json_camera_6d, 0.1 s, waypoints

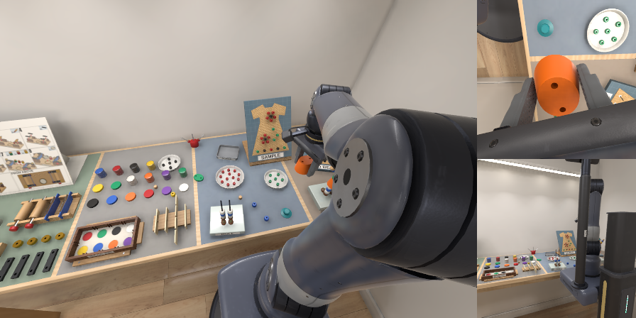R 207 22 577, 0 67 74, -45 -66 60, 49. Base. Camera 700, 0 -67 -74
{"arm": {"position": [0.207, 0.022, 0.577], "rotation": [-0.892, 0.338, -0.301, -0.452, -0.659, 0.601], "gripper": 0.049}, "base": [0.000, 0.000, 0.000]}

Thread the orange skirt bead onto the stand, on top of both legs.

{"arm": {"position": [0.118, 0.052, 0.575], "rotation": [-0.957, 0.212, -0.198, -0.290, -0.709, 0.643], "gripper": 0.038}, "base": [0.000, 0.000, 0.000]}
